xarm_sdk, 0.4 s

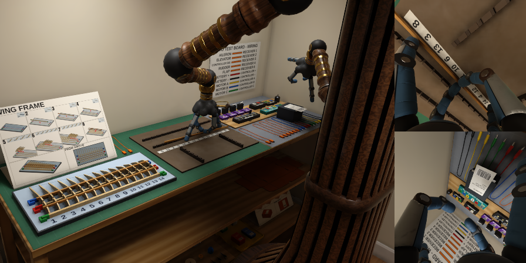R 519 -623 1008, 49 -42 -77, 42 88 -22, 37, tips 0 -29 163, 146 0 157, 0 28 163, -146 0 158. L 638 -7 798, 1 0 -100, -99 -12 -1, 0, tips 0 7 163, 126 0 172, 0 -12 163, -127 0 172. Base. Camera -478 1077 1483, 67 -62 -40, -66 -75 5
right.set_servo_cartesian([518.7, -623.0, 1007.5, -164.2, 37.2, 164.2])
right.set_gripper_position(161)
right.move_thumb(0.0, -28.7, 163.2)
right.move_index(146.1, -0.1, 157.3)
right.move_middle(0.1, 28.0, 163.2)
right.move_ring(-145.8, -0.1, 157.6)
left.set_servo_cartesian([638.1, -6.5, 798.1, -179.7, -0.1, -83.2])
left.set_gripper_position(0)
left.move_thumb(0.0, 7.4, 162.7)
left.move_index(125.5, 0.1, 172.1)
left.move_middle(0.4, -12.1, 163.4)
left.move_ring(-127.3, 0.0, 171.6)
base.move(0.0, 0.0, 0.0)

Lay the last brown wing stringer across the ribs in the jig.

right.set_servo_cartesian([518.7, -623.1, 1007.3, -164.1, 37.2, 164.3])
right.set_gripper_position(162)
right.move_index(146.3, -0.1, 157.0)
right.move_middle(0.2, 28.1, 163.2)
right.move_ring(-145.8, -0.1, 157.7)
left.set_servo_cartesian([615.9, 1.4, 820.0, -179.6, -1.1, -84.2])
left.set_gripper_position(1)
left.move_thumb(0.0, 4.4, 160.7)
left.move_index(120.5, 0.1, 174.1)
left.move_middle(0.3, -6.1, 159.3)
left.move_ring(-124.4, 0.1, 173.2)
